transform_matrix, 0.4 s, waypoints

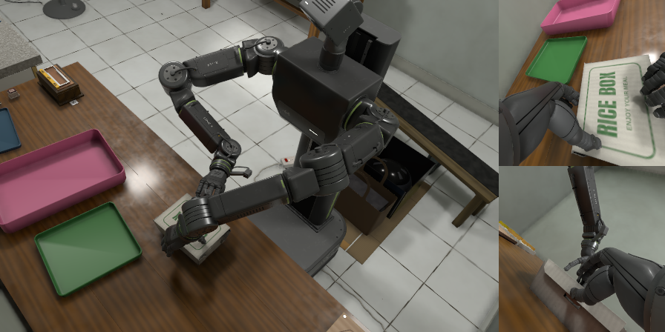R 519 34 66, 70 44 -56, 48 29 83, 23, tips 13 22 104, 18 58 105, 3 58 105, -11 59 102, -23 60 92. L 626 69 61, -33 11 -94, -65 70 31, 70, tips 13 2 104, 18 -80 105, 3 -80 105, -11 -81 102, -24 -82 89. Base. Camera 927 499 994, -49 -42 -76, -72 69 9
right matrix: -0.527 0.480 0.702 0.519 0.850 0.292 0.438 0.034 0.005 0.827 -0.562 0.066; gripper: 0.023; thumb: 0.013 0.022 0.104; index: 0.018 0.058 0.105; middle: 0.003 0.058 0.105; ring: -0.011 0.059 0.102; little: -0.023 0.060 0.092
left matrix: -0.687 -0.647 -0.331 0.626 -0.709 0.697 0.110 0.069 0.159 0.310 -0.937 0.061; gripper: 0.070; thumb: 0.013 0.002 0.104; index: 0.018 -0.080 0.105; middle: 0.003 -0.080 0.105; ring: -0.011 -0.081 0.102; little: -0.024 -0.082 0.089
base: 0.000 0.000 0.000

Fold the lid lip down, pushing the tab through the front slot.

right matrix: -0.527 0.478 0.703 0.526 0.850 0.293 0.438 0.035 0.004 0.828 -0.560 0.064; gripper: 0.021; thumb: 0.012 0.024 0.104; ring: -0.011 0.058 0.102
left matrix: -0.688 -0.644 -0.334 0.626 -0.707 0.698 0.112 0.069 0.161 0.313 -0.936 0.060; gripper: 0.069; index: 0.019 -0.079 0.106; little: -0.023 -0.082 0.089
